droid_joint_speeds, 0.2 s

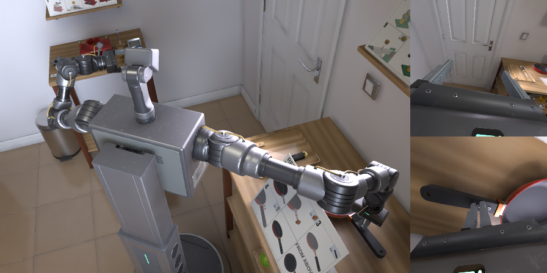R joints 70 106 -96 80 -66 9 87, 170 -773 923, 0 0 -100, 35 94 0, 7. L joints 21 54 28 125 -70 11 -102, 495 348 1241, 67 -72 -15, -74 -67 -12, 110. Torso joints 791. Base. Camera -673 -568 2162, 63 31 -71, 37 -92 -7

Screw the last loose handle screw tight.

[0.21, 0.00, -0.12, -0.04, -0.08, -0.05, 1.88, 1.00, -0.01, -0.01, 0.01, 0.01, 0.00, 0.00, -0.01, 0.00, 0.005, 0.000, 0.000, 0.00]
